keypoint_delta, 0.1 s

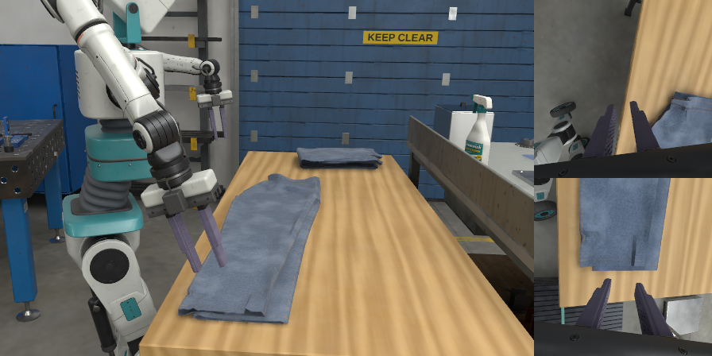R -103 387 847, 32 94 6, 94 -31 -18, 41. L -175 335 1880, 14 99 3, 96 -14 24, 25. Base. Camera 517, 0 26 97, 100 -1 0

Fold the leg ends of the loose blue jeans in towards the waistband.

R508504507492502504496504483 L500500500 B500500500
